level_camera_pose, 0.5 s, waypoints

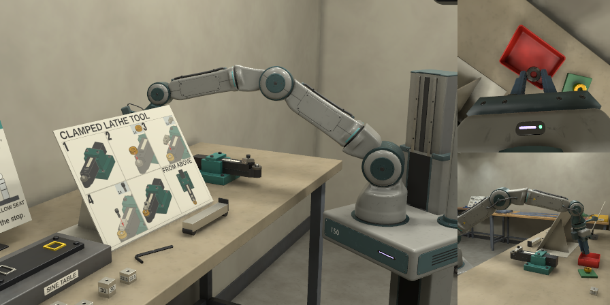R -273 469 1729, -31 95 -4, -18 -1 98, 31. Base. Camera 1388, 0 25 97, 100 0 0
R432617682469595496482499598031 B500500500

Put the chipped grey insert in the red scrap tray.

R429619682468595494481499598022
